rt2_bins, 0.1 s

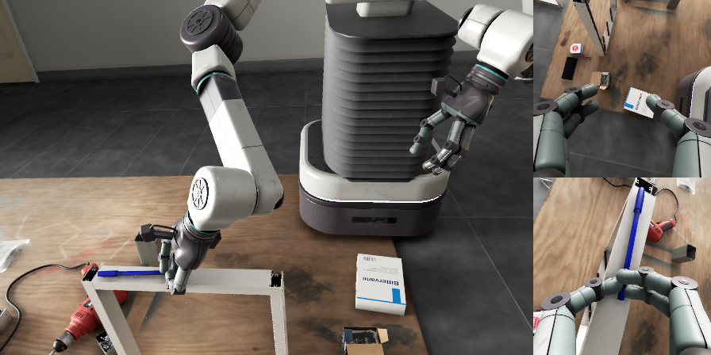R 720 -459 361, -10 -56 -82, -90 -30 32, 0, tips 0 -8 129, 12 2 127, -12 10 131. L 530 21 494, 11 -51 -85, -99 -15 -4, 60, tips 0 39 145, 12 -38 146, -12 -38 146. Camera 1153 -199 838, -84 -12 -53, -10 99 -7

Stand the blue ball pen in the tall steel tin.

0 128 128 128 128 128 128 255 128 128 128 128 128 128 128 128 128 128 128 128 128 128 128 134 128 128 128 128 128 128 128 128 128
